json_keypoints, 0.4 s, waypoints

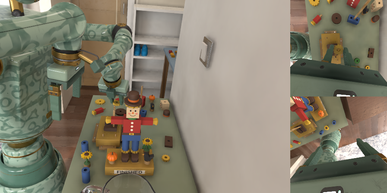R 361 -242 324, -9 0 -100, 0 -100 0, 110. L 426 60 171, 4 40 -91, 100 -9 0, 31. Base. Camera 604 -717 635, -7 88 -48, 99 12 8
{"right": {"points": [371.9, -242.7, 443.9, 361.3, -177.4, 324.5, 361.4, -307.4, 324.2]}, "left": {"points": [421.5, 11.6, 280.3, 451.6, 57.9, 170.8, 400.9, 62.5, 170.6]}, "base": [0.0, 0.0, 0.000]}

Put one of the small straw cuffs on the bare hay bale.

{"right": {"points": [372.0, -241.9, 443.3, 362.2, -176.7, 323.8, 362.4, -306.7, 323.5]}, "left": {"points": [416.0, -20.3, 270.0, 442.9, 27.4, 160.7, 397.2, 31.1, 160.7]}, "base": [0.1, 0.3, 0.000]}
